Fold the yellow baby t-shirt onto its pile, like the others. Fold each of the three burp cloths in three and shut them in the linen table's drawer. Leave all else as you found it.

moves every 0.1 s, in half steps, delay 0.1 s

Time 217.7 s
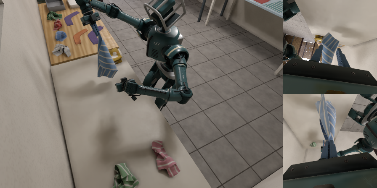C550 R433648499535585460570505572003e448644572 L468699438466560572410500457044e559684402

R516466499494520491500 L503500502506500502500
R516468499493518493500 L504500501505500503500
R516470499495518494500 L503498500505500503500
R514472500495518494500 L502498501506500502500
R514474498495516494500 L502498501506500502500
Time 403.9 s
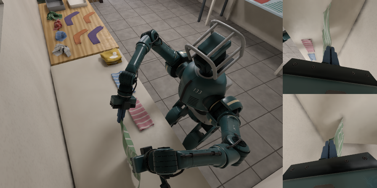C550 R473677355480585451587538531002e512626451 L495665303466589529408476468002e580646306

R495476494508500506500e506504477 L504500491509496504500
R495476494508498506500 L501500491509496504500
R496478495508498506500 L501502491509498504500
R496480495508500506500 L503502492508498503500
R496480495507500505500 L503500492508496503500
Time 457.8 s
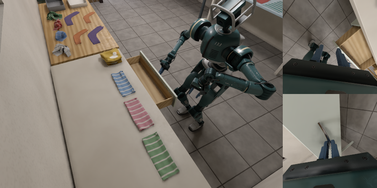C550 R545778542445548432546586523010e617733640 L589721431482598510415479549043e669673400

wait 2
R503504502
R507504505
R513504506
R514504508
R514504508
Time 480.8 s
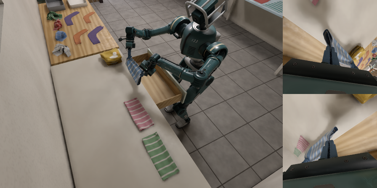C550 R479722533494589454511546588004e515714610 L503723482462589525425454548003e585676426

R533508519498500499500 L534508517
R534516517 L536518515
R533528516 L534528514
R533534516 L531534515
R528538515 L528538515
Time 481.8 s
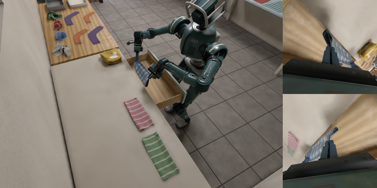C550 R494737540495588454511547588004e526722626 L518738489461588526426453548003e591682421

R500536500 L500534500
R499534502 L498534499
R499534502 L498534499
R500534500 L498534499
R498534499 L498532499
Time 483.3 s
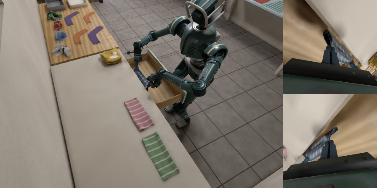C550 R492760540495588453511547588004e533729628 L517761489461588525426453548003e590694423

hold
hold
hold
hold
hold
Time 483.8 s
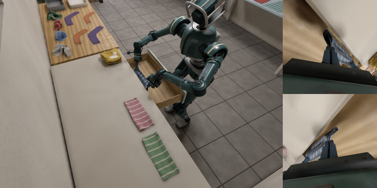C550 R492760540495588454511547588004e533729628 L517761489461588525426453548003e590694423

R500506500 L500508500
R502514501499498502500 L500516500502498501500
R502520501 L502520501
R503522502 L504520501
R504522501497500500500 L506522502e503508500
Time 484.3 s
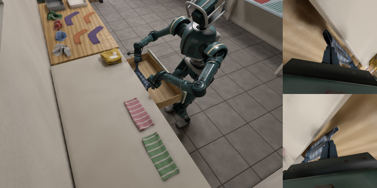C550 R493763540495588453510547588004e534730629 L517764489460588526426453547003e590696423

R505522503 L505524503500498503500e502508501
R507522505 L505522503
R511522505499500502500 L509520504502500501500
R514520508497500500500 L515520506503500502500
R517518510497500500500 L519518508
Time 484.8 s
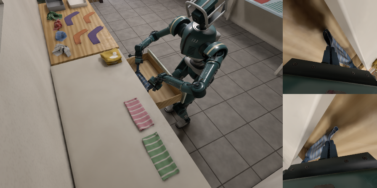C550 R495770541494587452510549587004e537731630 L519770490459587526426451546003e591699424

R524518512497500500500 L524518512500500503500
R528518512497500500500 L526518511500500503500
R528516512497500500500 L526518511
R527516514497500500500e522502521 L526518511502500501500
R525518513497500500500 L525518513
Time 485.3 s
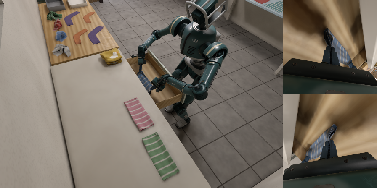C550 R501774544494586449509551585004e542731636 L525775493457586527427449546003e594703423

R524520512497500500500 L524520512502500504500
R522520511497500500500 L522518511
R522518511 L523520509
R520518509497500500500 L520518509502500501500
R519518511497500500500 L520518509502500504500
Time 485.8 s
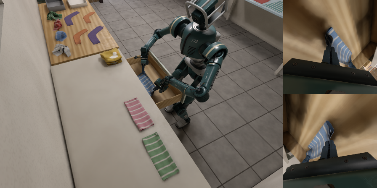C550 R508779547494585447509553584004e548731641 L532780496455585528428447545003e597708422

R517516510497500500500 L520516509
R517516507497500500500 L519516508502500501500
R517516507 L515516506502500501500
R516514509497500500500 L514514508
R513510506 L513512506500500503500
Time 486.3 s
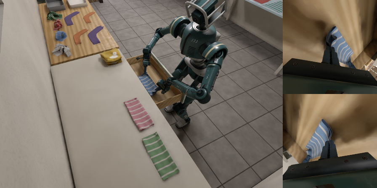C550 R512784549493583445509555583004e552730645 L537785498454583530429445544003e601713423

R511510505 L511510505
hold
L502502501
hold
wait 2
R500500500500500500515 L500500500500500500515
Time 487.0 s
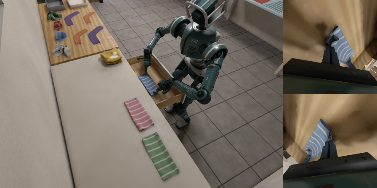C550 R514786550493583445509556583004e554729646 L538786499453583530430444544003e603715423

hold
hold
hold
L501500498
R500500503
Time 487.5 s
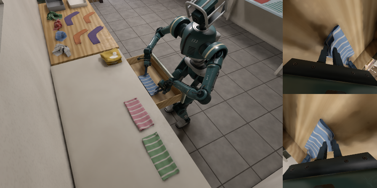C550 R514786550493583445509556583019e554729646 L538786499453583530430444544018e603715423

R499500504 L503500500
R500500503 L503500500
R500500503 L502500497
R500500507 L505500493
R499500512 L507500493500500497500
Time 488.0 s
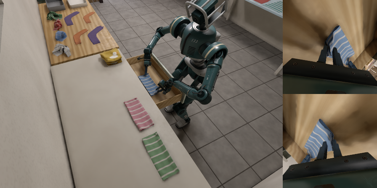C550 R514786551493583445509556582019e554728647 L539786498453583530430444544018e603715423

R498500513503500500500 L510500493
R498500513 L510498490500502497500
R498498513503500500500 L510498490498502499500
R498498513504500498500 L507496490497500498500
R496496512506500499500 L508496489496500495500
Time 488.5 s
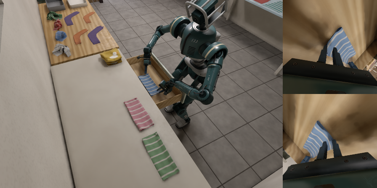C550 R514785555494584446510554584019e554726649 L542786496455584529429446545018e605713421

R494490513506500499500 L505490486497500493500
R493480510508500499500 L504480488496500492500
R493470507510500500500 L501472491496500492500
R492464504510500500500 L500466493496500492500
R492462501508500499503 L496462492496500492503
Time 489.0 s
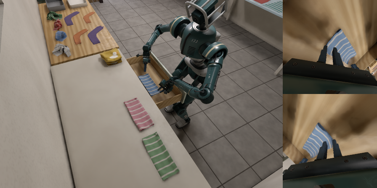C550 R512780557494588453510548587019e551723649 L543781493460588526426452547018e604709420

R491460496507500497500 L493460495496500495500
R489458495506500499505 L491456496496500495504e482464497
R487454494 L487454494
R483452493503500500500 L485450494498502496500
R483450490506500499500e478504482 L483450493498500496500
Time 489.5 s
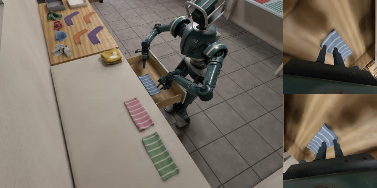C550 R509769556495590457510543590024e546721648 L540769491464590523424457548024e600700418

R483450490506500499504e476506478 L483448493498500496504
R483450490 L481448492498500496500
R481452492503500500500 L481450492
R481452492503500500500 L481450492498500499500
R483456490503500500500 L484454491497500498500
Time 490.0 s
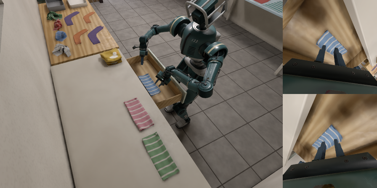C550 R504755554496592461510539591028e539721643 L535755489467592522423460549028e598691418

R484460491503500500500 L483458493
R487470494503500500503 L487470494500500497503
L495486497
hold
hold
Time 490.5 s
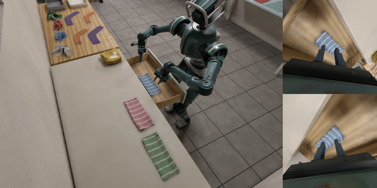C550 R501748552496593463511537592031e534720638 L532748488469593521422463550031e596686418

hold
hold
L500500500
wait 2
R496492488 L495492489498500499500
R491482474503500500503 L489484477497500498503
R488478462506500499500 L486478468498500496500
R488476457506500499500 L485478465498500496500
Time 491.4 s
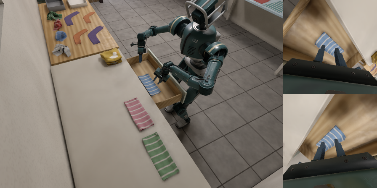C550 R501746550496593463511537592034e532721635 L531746485469593519421464550034e597685418

R487476456506500499500 L483476461496500495500
R485476452507500500500 L480476459496500495503
R481482447507500500500 L478482455496500495500
R479486443506500499503e462482439 L476488451495500494500
R477492442506500499500e467478440 L475492448495500494500e496488502
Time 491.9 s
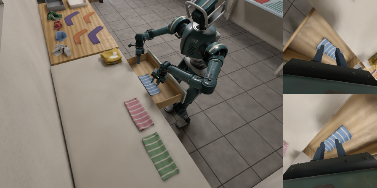C550 R496740537497595469511531595034e521722618 L526740475474595517420469551037e598682417

R476496441506500499504 L473496449496500495500e496492502
R475500438504500501500 L472500446498500496500e492498504
R473500437504500501500 L469500446496500495503e492496504
R473500437506500499500 L469498446496500495500
R472500436507500500500 L469498446496500495500
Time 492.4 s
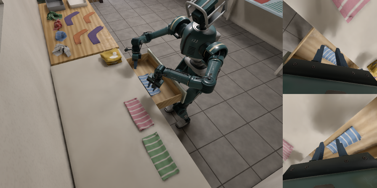C550 R490739521497597475511526596038e514717600 L519739460479597513419475552038e597680418

R472500436506500502500 L468500445496500495500
R471498438504500501503 L468500445496500495500
R471500440506500499500 L467500447498500496500
R470500442 L468500448498500496500
R472500446504500501500 L470500452498500496500
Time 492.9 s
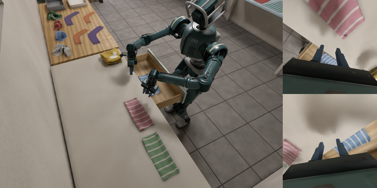C550 R482739504498598481511519597041e511711580 L510739446484598511417480553040e592681421

R473500449504500501500 L471500455495500497503
R473500452504500501500 L471500458497500498500
R475500455 L473500462498500496500
R479500461503500500500 L477500467
R482500467503500500500 L480500473497500498500
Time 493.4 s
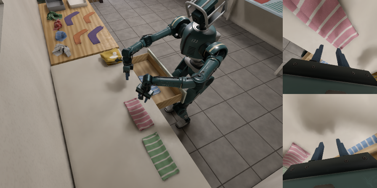C550 R474739491499599484511516598041e513701562 L502739434488599509417485554043e584682426

R488498482 L487500484
R496500495
hold
hold
R500500500
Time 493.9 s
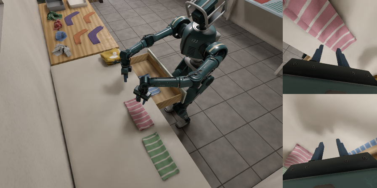C550 R472739486499599486511514598041e516696555 L499739430489599507417486554043e581682429

hold
B500502500
B500506500
L501500498 B500512500
B500518500
B500523500
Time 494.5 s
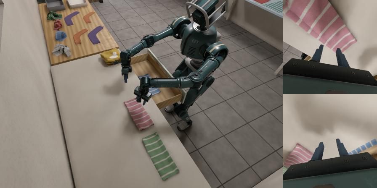C550 R473739484499599486511515598041e517696552 L500739428489599507417487554043e582682427

B500528500
B500531500
B500533500
B500535500
B500536500
